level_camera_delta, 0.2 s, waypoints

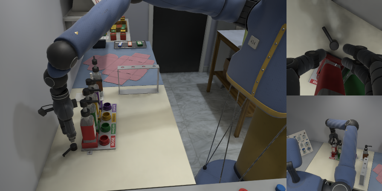R -296 617 651, -1 100 2, -48 -2 88, 32, tips 0 -28 176, 15 27 178, -15 27 178. Base. Camera 710, 0 55 83, 100 0 0

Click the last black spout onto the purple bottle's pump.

R499520500499500501501t500500500i500500500m500500500 B500500500
